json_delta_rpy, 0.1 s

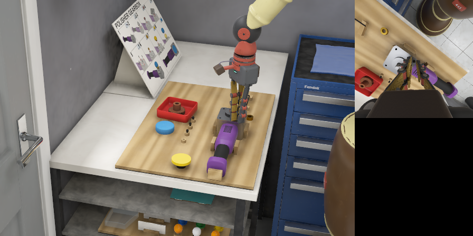R 480 -51 95, 0 0 -100, -57 82 0, 13. Base. Camera 385 1549 943, 15 -87 -48, -98 -19 2

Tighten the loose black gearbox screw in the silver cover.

{"arm": {"position": {"x": 0.1, "y": 0.2, "z": 2.8}, "grip": 0.09}}
